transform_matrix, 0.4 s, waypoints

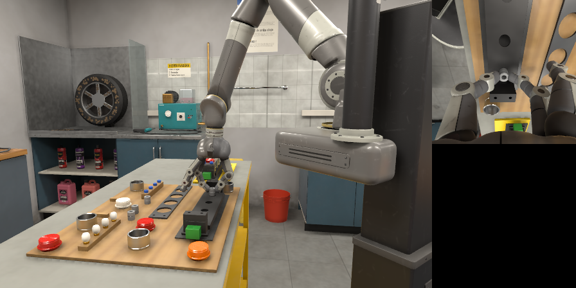R 456 156 68, 3 4 -100, 68 73 5, 14, tips 0 -20 175, 30 95 176, 0 17 178, -30 94 176. Base. Camera -387 689 369, 83 -54 -15, -55 -84 -1
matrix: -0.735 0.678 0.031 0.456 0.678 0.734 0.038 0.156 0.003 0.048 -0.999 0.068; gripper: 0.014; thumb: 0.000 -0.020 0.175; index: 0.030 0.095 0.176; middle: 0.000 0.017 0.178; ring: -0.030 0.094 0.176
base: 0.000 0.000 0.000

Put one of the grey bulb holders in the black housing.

matrix: -0.734 0.678 0.031 0.456 0.679 0.734 0.037 0.157 0.003 0.048 -0.999 0.060; gripper: 0.000; thumb: 0.000 -0.001 0.167; middle: 0.000 -0.013 0.163
